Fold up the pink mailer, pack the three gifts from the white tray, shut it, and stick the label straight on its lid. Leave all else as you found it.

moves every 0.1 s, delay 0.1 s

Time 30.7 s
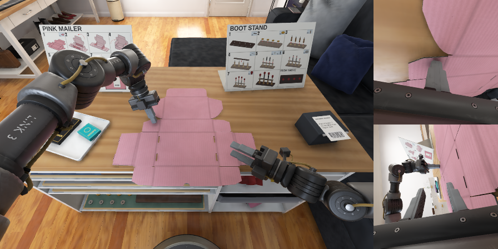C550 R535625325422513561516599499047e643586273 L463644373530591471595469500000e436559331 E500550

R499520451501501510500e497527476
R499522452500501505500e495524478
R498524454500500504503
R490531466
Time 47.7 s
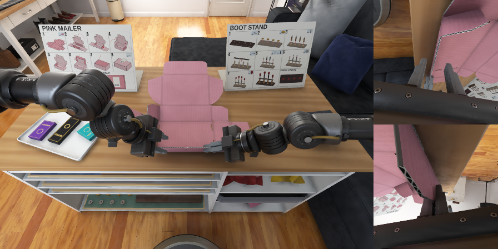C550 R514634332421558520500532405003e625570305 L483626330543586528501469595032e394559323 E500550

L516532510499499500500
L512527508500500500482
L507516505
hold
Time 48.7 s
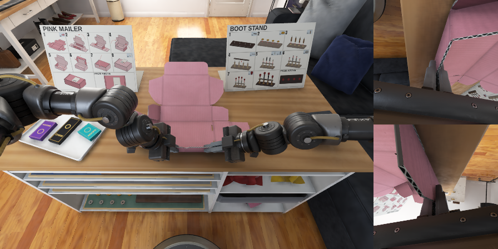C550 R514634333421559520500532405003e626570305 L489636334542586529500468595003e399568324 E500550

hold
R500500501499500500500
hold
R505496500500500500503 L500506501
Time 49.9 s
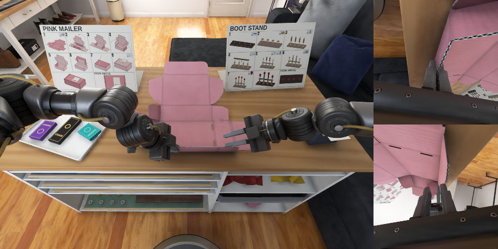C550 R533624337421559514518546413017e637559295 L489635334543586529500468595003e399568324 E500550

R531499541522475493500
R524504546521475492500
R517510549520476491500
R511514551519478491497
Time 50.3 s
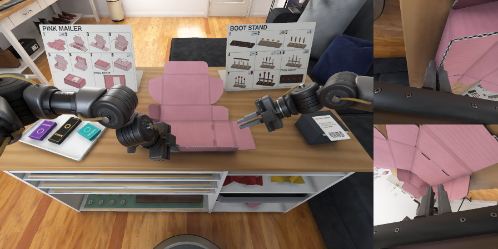C550 R547623357424565504555566449009e629551304 L489635334543586529500468595003e399568324 E500550

R507516550518479492500e456490537
R506517551518479492495
R506518551518480491500
R504516540514484493500
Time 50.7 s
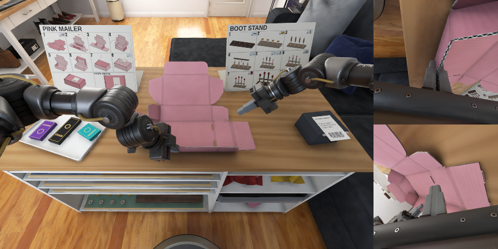C550 R551629374431572499571568481000e615549316 L489636334543586529500468595003e399568324 E500550

R502509521507492496500
hold
hold
hold
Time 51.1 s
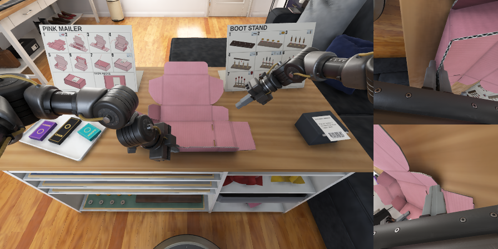C550 R552632385436576499576564501000e603551322 L489636334543586529500468595003e399568324 E500550

hold
hold
hold
R499502501
hold
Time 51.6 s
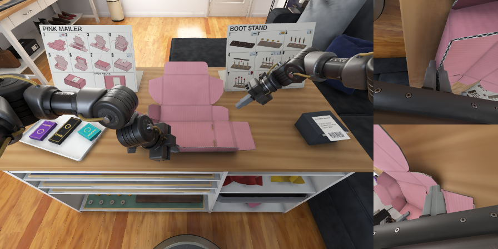C550 R552632385436577499577564500000e603551322 L489636334543586529500468595003e399568324 E500550

hold
hold
R493519508500500504500
R485534514500500508500
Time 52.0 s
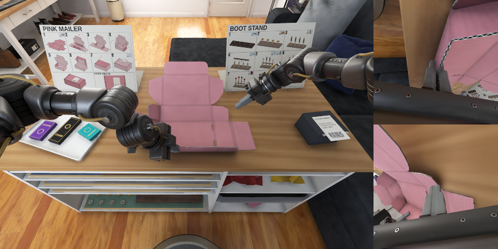C550 R551633385435576500576565501000e603551322 L489636334543586529500468595003e399568324 E500550

R477532511500500507500
R473514503500500504500
R477496492
R484486484
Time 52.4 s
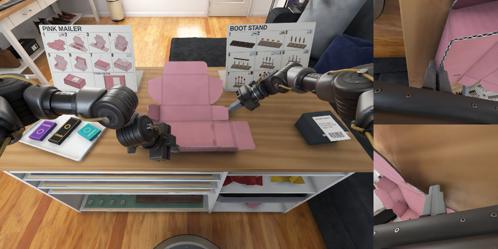C550 R542642387429571499571571501000e595563324 L489636334543586529499468595003e399568324 E500550

R489479480
R489478480
R483480485
R476484491 L500507501
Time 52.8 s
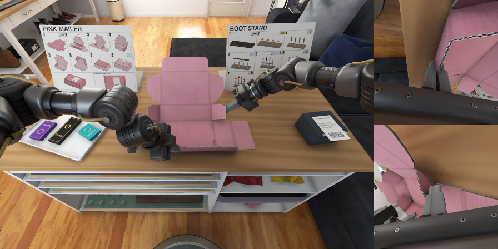C550 R536634379429571500571571501000e603556322 L489636334543585529499468595003e399568324 E500550

R472491498
R470498504
R470505508
R476505508
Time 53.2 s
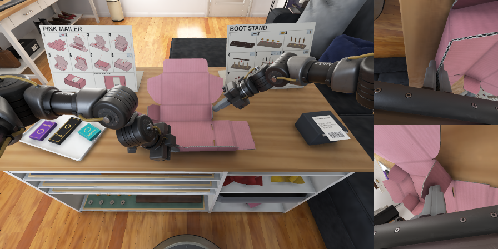C550 R525630379429571499571571501000e601553323 L489636334543586529499468595003e399568324 E500550

R497490500
R520472489
R529470473500500499500
R525479460500500497500e541473477
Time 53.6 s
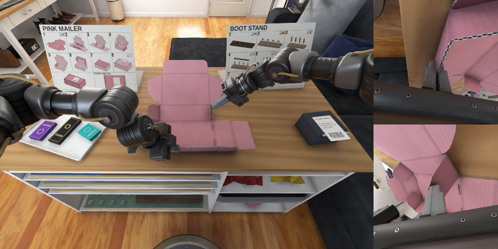C550 R526624377429571500571571501000e601551323 L489636334543586529499468595003e400568324 E500550

R518491452500500495500
R513499448499500495500
R512503445499499494500
R511502446499499494500
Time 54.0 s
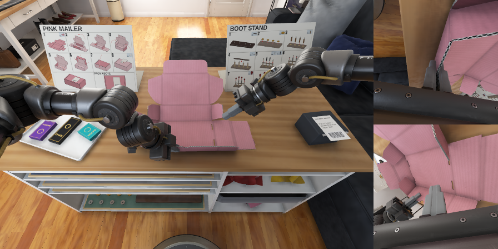C550 R533620356434575500575566500000e617542313 L489636334543585529499468595003e399568324 E500550

R511503445499500494500e522490480
R510505447500500495500e520492481
R508514455500500496500
R504525468499499496500
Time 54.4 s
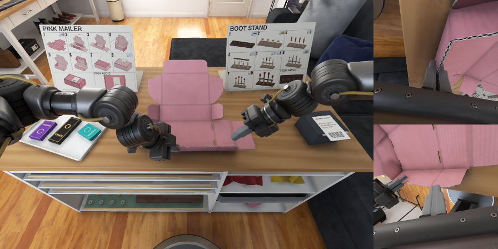C550 R537623332441581501581559501000e628539304 L489636334543585529499468595003e399568324 E500550

R500537486
R497539504
R499525520
R500506531
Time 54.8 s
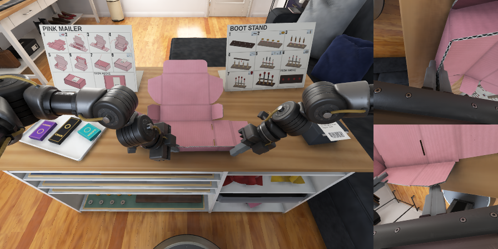C550 R537635329443582499582557501000e627546306 L489635334543585529499468595003e399568324 E500550

R495494536e483493513
R486492534
R477492528 L500507500
R470494519
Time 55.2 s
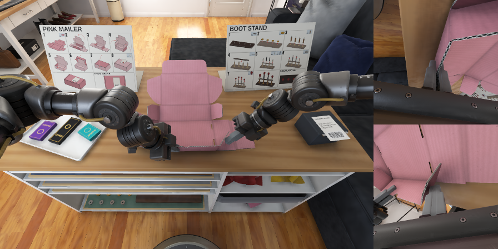C550 R532633343443582499582557501000e618545313 L489636334543585530498468595003e399568324 E500550

R467497508
R469500501
R480501499
hold
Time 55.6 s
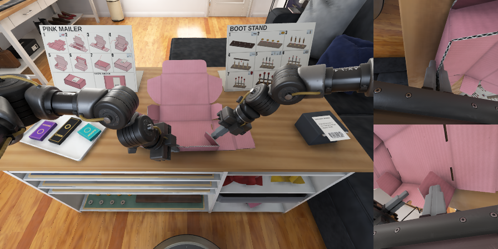C550 R521632345443582499582557501000e610546318 L489636334542585530498468595003e400568324 E500550

hold
hold
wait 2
R501501500
hold
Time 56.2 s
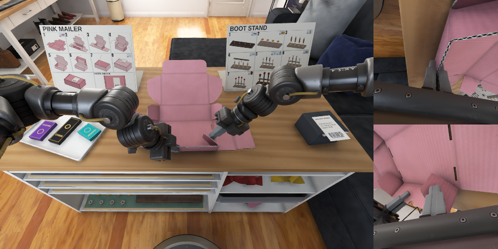C550 R520632345443582499582557501000e609546319 L489636334543585530498468595003e400568324 E500550

R501501500
hold
hold
R510489499
R520478497e518481487
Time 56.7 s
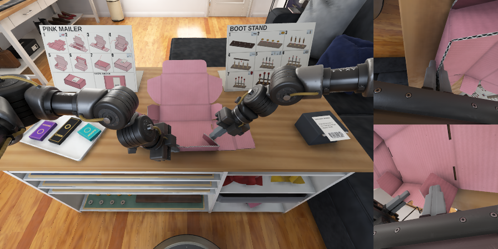C550 R521632344443582499582557501000e611545317 L489636334543585530499468595003e400568324 E500550

R526472497e521477483
R527474495501500500500
R531487487509497500500
R536502478519493501500
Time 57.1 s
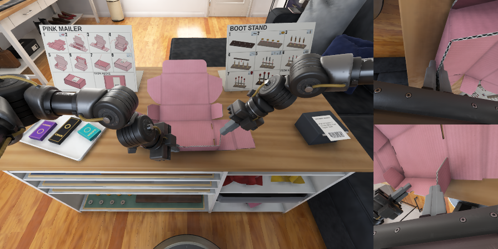C550 R532621342443582501582557502000e622537309 L489635334543585530499468595003e400568324 E500550

R540511473524490501500
R539514474526490499500 L500506500497501501500
R534520481528490496500e540532453 L500501502493501501500
R529526488531490492500 L499494504489501501500
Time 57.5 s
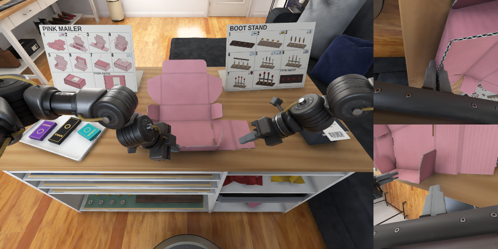C550 R545624332442579519580553529000e637543294 L489635334543585529499468595003e399568324 E500550

R524531494533490490500 L499488505488501501500
R519532498533490488500 L499485505488500501500
R514529503529492489500 L499485504488500501500
R509526509525493490500 L500486505489500501500
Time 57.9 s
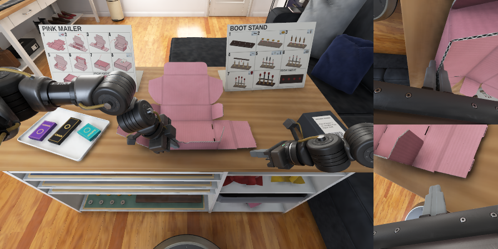C550 R556636329447572545579522557000e647559278 L489632336543589516500483599003e399563324 E500550

R499516518515496494500 L500492503493500501500
R490507524e487508522
R484501527e485501528 L499501500
R485500525e485499526 L499502500
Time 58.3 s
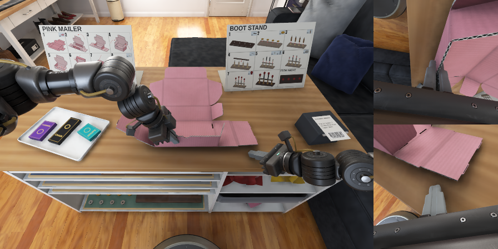C550 R556643335450565558576500565000e645568279 L489627337543590507499493600003e399560325 E500550

R490500516 L499507497504500501500
R496499505 L500513495509500501500
R493492501 L500516493511501501500
R487486501 L500516493510501501500
